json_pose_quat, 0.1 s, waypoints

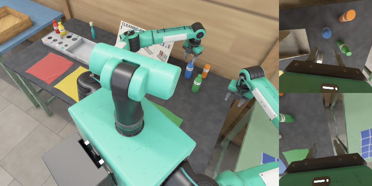R 636 -110 222, 8 2 -100, 22 -98 0, 56. L 737 250 193, -1 0 -100, 1 -100 0, 52. Base. Camera -90 -204 1008, 41 45 -79, 75 -67 0
{"right": {"position": [0.636, -0.110, 0.222], "rotation": [0.004, -0.993, -0.111, -0.043], "gripper": 0.056}, "left": {"position": [0.737, 0.250, 0.193], "rotation": [0.000, -1.000, -0.006, 0.006], "gripper": 0.052}, "base": [0.000, 0.000, 0.000]}

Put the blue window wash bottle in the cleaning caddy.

{"right": {"position": [0.636, -0.111, 0.222]}, "left": {"position": [0.776, 0.255, 0.184], "rotation": [0.001, -1.000, 0.000, 0.000]}}
